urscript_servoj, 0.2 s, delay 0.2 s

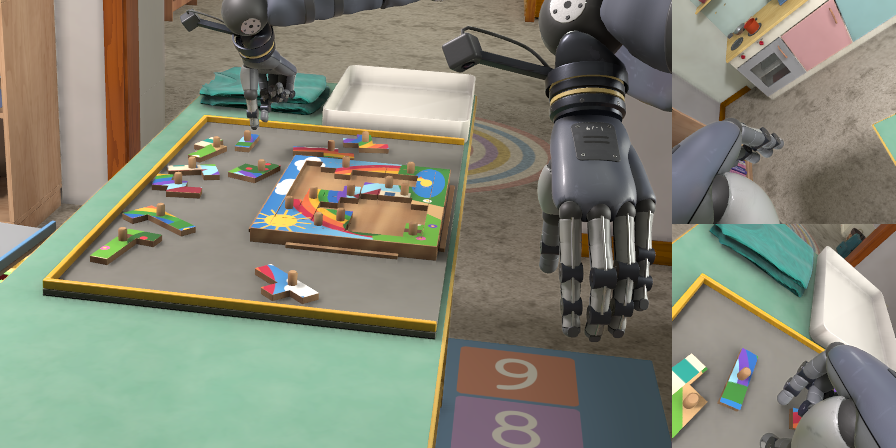R joints 44 59 -53 69 41 -100 123, 471 -593 77, -1 1 -100, -48 -88 0, 17, tips 15 24 125, 15 69 126, 7 43 74, -10 40 66, -21 39 60. L joints 82 86 -90 135 55 -109 127, 359 430 231, 0 0 -100, -17 -99 0, 96, tips 15 12 123, 21 -106 124, 4 -106 125, -13 -107 122, -28 -104 102. Torso joints 721. Base. Camera 707 1185 595, -19 -91 -37, -98 19 5
servoj([0.7715, 1.0302, -0.9181, 1.2040, 0.7072, -1.7480, 2.1525]) # right
rq_move(211) # right
set_thumb([0.015, 0.024, 0.125]) # right
set_index([0.015, 0.069, 0.126]) # right
set_middle([0.007, 0.043, 0.074]) # right
set_ring([-0.010, 0.040, 0.066]) # right
set_little([-0.021, 0.039, 0.060]) # right
servoj([1.4353, 1.4997, -1.5700, 2.3642, 0.9641, -1.8938, 2.2100]) # left
rq_move(0) # left
set_thumb([0.015, 0.012, 0.123]) # left
set_index([0.021, -0.106, 0.124]) # left
set_middle([0.004, -0.106, 0.125]) # left
set_ring([-0.013, -0.107, 0.122]) # left
set_little([-0.028, -0.104, 0.102]) # left
set_torso([0.721])
set_base([0.000, 0.000, 0.0000])

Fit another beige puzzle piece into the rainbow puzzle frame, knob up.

servoj([0.9020, 0.8939, -0.9435, 0.7470, 0.6684, -1.6335, 2.0735]) # right
rq_move(210) # right
set_index([0.014, 0.068, 0.126]) # right
set_middle([0.007, 0.043, 0.073]) # right
servoj([1.4352, 1.5013, -1.5700, 2.3659, 0.9639, -1.8938, 2.2101]) # left
